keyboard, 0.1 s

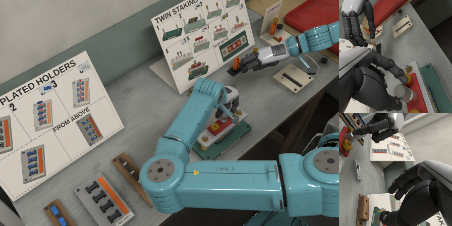R 251 835 795, -47 84 27, -87 -38 -31, 33, tips 15 23 124, 24 71 125, 6 71 125. L 155 865 632, 0 100 0, -57 0 -82, 7, tips 0 -30 125, 30 -59 125, 7 -45 69. Base. Camera 1006, -2 81 59, 100 2 0

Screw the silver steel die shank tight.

L> z10 thumb 5 2 0 index -6 -1 0
